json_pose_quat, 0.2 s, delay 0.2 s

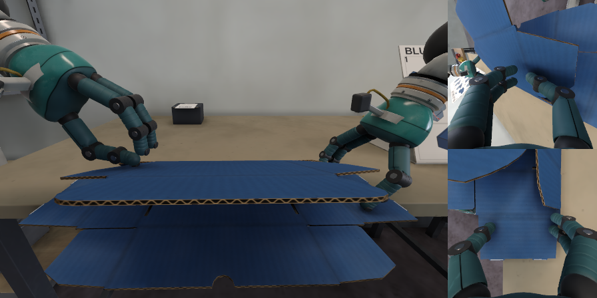R 471 -215 802, 2 43 -90, 100 7 5, 91, tips 0 -55 145, 12 54 147, -12 53 147. L 411 115 884, -8 -71 -70, 11 69 -72, 13, tips 0 14 145, 12 -16 147, -12 -16 147. Base. Head 0 22. Camera 190 1 974, 93 0 -37, 0 -100 0
{"right": {"position": [0.471, -0.215, 0.802], "rotation": [0.145, -0.661, -0.717, -0.169], "gripper": 0.091, "thumb": [0.000, -0.055, 0.145], "index": [0.012, 0.054, 0.147], "middle": [-0.012, 0.053, 0.147]}, "left": {"position": [0.411, 0.115, 0.884], "rotation": [0.017, -0.065, -0.919, 0.390], "gripper": 0.013, "thumb": [0.000, 0.014, 0.145], "index": [0.012, -0.016, 0.147], "middle": [-0.012, -0.016, 0.147]}, "base": [0.000, 0.000, 0.000], "head": [-0.001, 0.384]}

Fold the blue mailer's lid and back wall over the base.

{"right": {"position": [0.470, -0.218, 0.789], "rotation": [0.149, -0.667, -0.713, -0.156], "gripper": 0.096, "thumb": [0.000, -0.056, 0.146], "index": [0.012, 0.055, 0.147], "middle": [-0.012, 0.059, 0.147]}, "left": {"position": [0.401, 0.114, 0.860], "rotation": [0.019, -0.067, -0.926, 0.370], "gripper": 0.018, "thumb": [0.000, 0.019, 0.147]}}
